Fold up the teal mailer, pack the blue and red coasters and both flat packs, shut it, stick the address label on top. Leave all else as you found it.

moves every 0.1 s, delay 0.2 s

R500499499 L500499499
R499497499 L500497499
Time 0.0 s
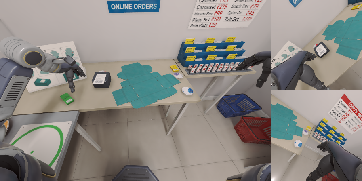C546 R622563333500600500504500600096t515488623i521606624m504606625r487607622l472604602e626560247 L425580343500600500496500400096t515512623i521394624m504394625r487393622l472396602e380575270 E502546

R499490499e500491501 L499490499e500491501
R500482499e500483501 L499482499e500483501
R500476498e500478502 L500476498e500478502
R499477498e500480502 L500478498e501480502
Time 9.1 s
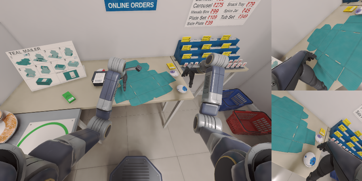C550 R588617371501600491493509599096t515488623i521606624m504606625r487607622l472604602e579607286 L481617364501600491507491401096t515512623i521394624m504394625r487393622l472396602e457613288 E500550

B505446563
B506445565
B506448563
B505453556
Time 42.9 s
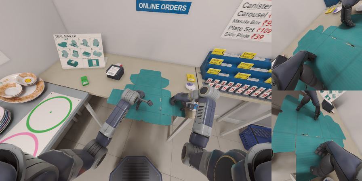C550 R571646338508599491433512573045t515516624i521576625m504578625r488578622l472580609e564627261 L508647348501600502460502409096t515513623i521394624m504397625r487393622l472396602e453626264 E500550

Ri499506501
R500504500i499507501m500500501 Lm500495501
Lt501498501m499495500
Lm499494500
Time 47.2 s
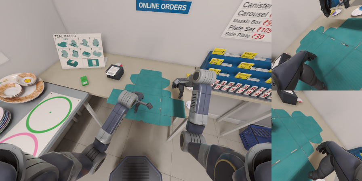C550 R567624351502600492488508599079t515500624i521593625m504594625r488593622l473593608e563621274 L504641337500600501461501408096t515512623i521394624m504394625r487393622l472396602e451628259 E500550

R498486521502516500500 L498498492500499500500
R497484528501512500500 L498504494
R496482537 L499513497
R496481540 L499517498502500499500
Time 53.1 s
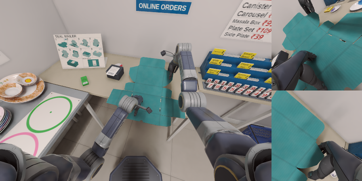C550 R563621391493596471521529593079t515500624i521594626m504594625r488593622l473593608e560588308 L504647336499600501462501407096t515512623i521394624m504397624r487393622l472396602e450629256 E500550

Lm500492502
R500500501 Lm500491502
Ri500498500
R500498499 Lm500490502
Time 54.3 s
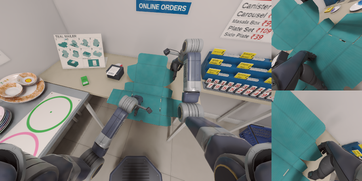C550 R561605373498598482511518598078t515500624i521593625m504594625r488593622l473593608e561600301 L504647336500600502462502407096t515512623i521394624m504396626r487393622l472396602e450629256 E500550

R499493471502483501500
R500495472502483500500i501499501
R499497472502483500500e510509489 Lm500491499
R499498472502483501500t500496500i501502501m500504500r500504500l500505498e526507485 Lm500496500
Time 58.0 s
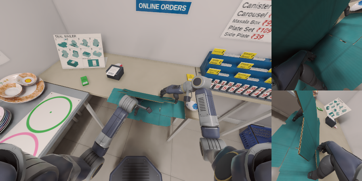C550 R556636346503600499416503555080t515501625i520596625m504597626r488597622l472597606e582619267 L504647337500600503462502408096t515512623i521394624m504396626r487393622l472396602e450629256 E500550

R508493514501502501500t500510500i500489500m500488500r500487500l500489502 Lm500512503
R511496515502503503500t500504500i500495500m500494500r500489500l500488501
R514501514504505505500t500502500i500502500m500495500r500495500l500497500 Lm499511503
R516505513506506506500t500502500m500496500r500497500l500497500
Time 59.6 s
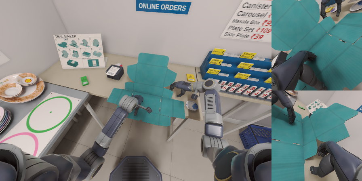C550 R571639362485598515431479569046t515516624i521577625m504577625r488578621l473580610e583618268 L504647336500600502462502408096t515512623i521394624m504395625r487393622l472396602e449629256 E500550

Lm499507503
hold
Lm499506503
R499501502
R497501504500499500500i499500500 L494519498491499503500 B499500498
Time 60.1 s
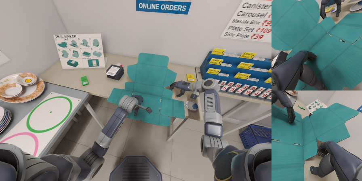C550 R571640362485598515431479569047t515516624i521578625m504577625r488578621l473580610e583618268 L504647336500600502462502408096t515512623i521394624m504395626r487393622l472396602e449629256 E500550

R493500508500498500500e504496506 L491519501491498503500 B496501494
R489500513500498500500e504494510 L488519504491497503500m499505503 B493501489
R486500517500497500500 L485520505491497503500 B490501486
R484500519500497500500 L484520507491496503500m499503502 B489502484
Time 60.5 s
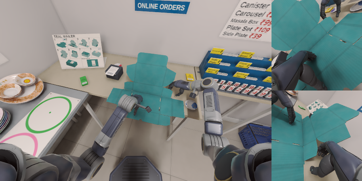C550 R569640364485598514429479568047t515516624i521578625m504577625r488578621l473580610e583617270 L502647337500600502463502407096t515512623i521394624m505396626r487393622l472396602e449629256 E500550

R482500521500497500500 L482520508491495503500 B488502481
R480500522500496500500i501499500 L481519509491495502500 B487502480
R480500523501496500500 L481519509491496502500m499503503 B487502480
R481500521501496500500 L482519508491496502500 B487502481
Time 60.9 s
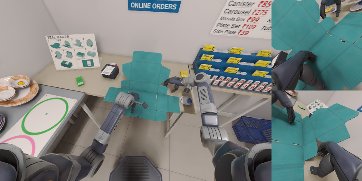C550 R561640373484598513426479564047t515516624i520578625m504577625r488578621l473580610e583613279 L497647343500600502468502405096t515512623i521394624m504395625r487393622l472396602e449629258 E500550

R482500518500497500500 L483519506491496502500m499502503 B489502483
R485500516500497500500 L485519505491496502500 B491502486
R488501513 L488519503 B493501489
R492501509500499499500 L491519501491498502500 B495501493
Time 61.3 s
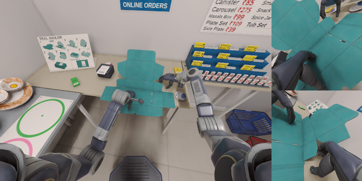C550 R553639382483598512422479560046t515516624i521578625m504577625r488578621l473580610e581607288 L490647348500600502473502404096t515512623i521394624m504394625r487393622l472396602e449628260 E500550

R497501504 L494519499
hold
hold
hold
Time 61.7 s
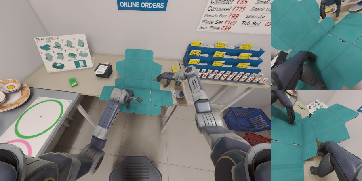C550 R551639385484598512421480558046t515516624i521578625m504577625r488578621l473580610e579604291 L488647349500600502475501403096t515512623i521394624m504393625r487393622l472396602e449628261 E500550

hold
L499501501500500500500m498502502
Ri499500501
Re494502501 L499501501m499501500
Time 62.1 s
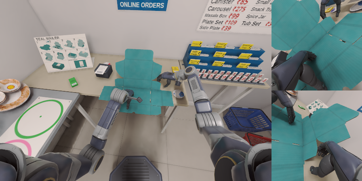C550 R551639385484598512421480558046t515516624i521577625m504577625r488578621l473580610e579604290 L488647349500600502475502403096t515512623i521394624m505394626r487393622l472396602e449628260 E500550

Ri499500500 Lm500498499
Ri500500499 Lm500497498
Ri501500499 Lm501497498
hold
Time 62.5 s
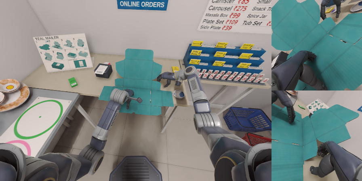C550 R551640384484598512421480558046t515516624i520577626m504577625r488578621l473580610e578605289 L489647348500600503475502403096t515512623i521394624m503395626r487393622l472396602e449628258 E500550

hold
hold
R521495496500501500500t500497500i500503500m500503500r500502500l500503500 L500494499
R542491490501502500500t500496500i500504500m500504500r500504500l500504500 L499487498t500496501i500508501m500505500r500504500l500503502
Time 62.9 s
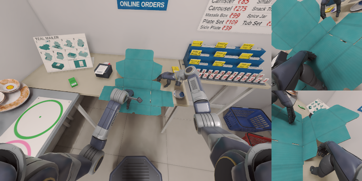C550 R551640384484598512421480558046t515516624i521577625m504577625r488578621l473580610e578605289 L488647348500600502475501403096t515512623i521394624m504393625r487393622l472396602e449628259 E500550

R540490480501500499500t500488500i500512500m500512500r500512500l500511498 L499486495502503499500t500489502i500517502m500513501r500512500l500509505
R526491469500498497500t500481500i500515501m500519500r500517500l500516496 L498489491504506498500t500488501i500516501m500513501r500512500
R511491459500496495500i500513500r500514500l500513496 L496492485507509496500t500488500i500513500m500513500r500512500l501509504
R499491452500493494500i500509500r500508500 L494494481510512495500t500490500i500511500m500512500r500512500l501510503
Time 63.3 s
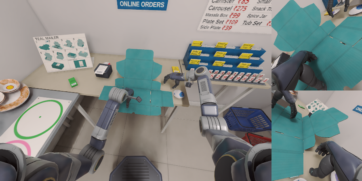C550 R565636377485598513422480559064t515508625i521587625m504587626r488587622l472589609e583606285 L488642347501600504472504404085t515504625i521407625m504402625r488402622l472402606e449628259 E500550

R487493457500493493500 L494496479511513495500t500489500i500512500m500512500r500512500l500511502
R476496468500493493500 L495496480510513495500t500488500i500511500m500512500r500512500l500512501
R462500485500493493500r500501500 L495497481510513494500t500490500i500505500m500512500r500512500l500511500
R451502499501494493500 L494499482511512493500t500491500i500503500m500505500r500505500l500504500
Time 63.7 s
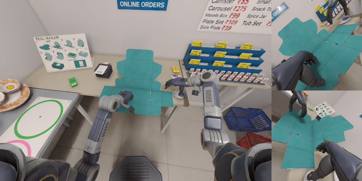C550 R564633360493599513415487551089t515495624i521599626m504599625r487598622l472599605e584614274 L487640340509598517456520412055t515490625i521423625m504418625r488417622l473415609e446630246 E500550

R446503503501494494500 L493500482511511492500t500497500m500504500r500504500l500504500
R445503504501494494500 L494501482511511491500t500497500
R447504505501493495500e490495516 L494501482511511491500t500496499i500503499m500503499
R449506508501492496500e490491520 L494502483511511491500t500498500i501500500m500501500
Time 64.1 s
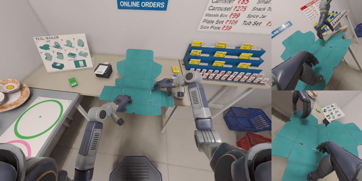C550 R543634358502599514410496543089t515495624i521599626m504599625r487599622l472599605e578617274 L485639332525592530445539426039t515481625i521427625m504426625r488426622l472424609e446630230 E500550

R454512516498491499500 L495506484511510490500
R459517521496489502500 L494512486511509489500m500499500
R470519517497491502500 L494521489511508488500
R482518510499495501500 L495525492510507489500
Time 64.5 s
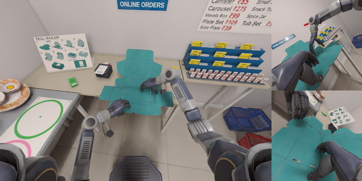C550 R522639364505599512405501530089t515495624i521599626m504599625r487599622l472599605e573612284 L483641326543581540442558444036t515479625i521428625m504428625r488427622l473425609e447627219 E500550

R493517504500497501500 L498516494507504493500
R499516501500499501500
R500516499 L501500499
R501517498
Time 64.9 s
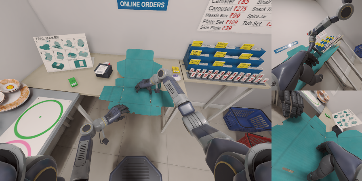C550 R515647368503599510403500523089t515495624i521599626m504599625r487599622l472599605e568608290 L482649323556569545446572456037t515479625i522428625m504427625r488427622l473425609e449627216 E500550

R501518498
R502518499
Rt502502501
hold
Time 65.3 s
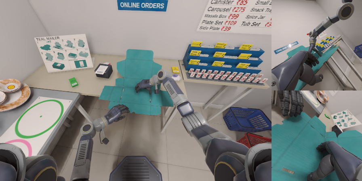C550 R514647370501599512403498523090t514494624i521598626m504599625r487599622l472599605e567609292 L482649324556569545446572456037t515479625i522428625m504427625r488427622l473425609e449627218 E500550

Ri500501499
Rt502503500
Rt501504501i500499500m500499500 L500501502
Rt501510502i500496501m500497500 L500501503
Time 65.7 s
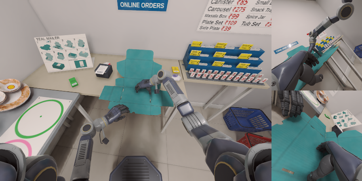C550 R514647370501599512403498523090t514493624i521598625m504599625r487599622l472599605e567609292 L482648324556569545446572456037t515479625i521428625m504427625r488427622l473425609e449627218 E500550

Rt501509501i500497501m500498500
Rt501507501i500498501
Rt501505501i500499501
Rm501500500
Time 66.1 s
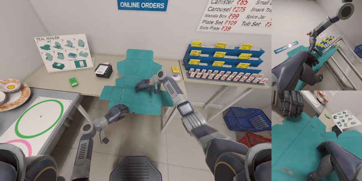C550 R514647370501599512403498523089t514494624i521598625m504597625r487599622l472599605e567609292 L482649325556569545446572456037t515479625i521428625m504427625r488427622l473425609e449627218 E500550

Rt501503501i500499500m500501500 L501502512
L501504530500502500500
L501497532
L500484519
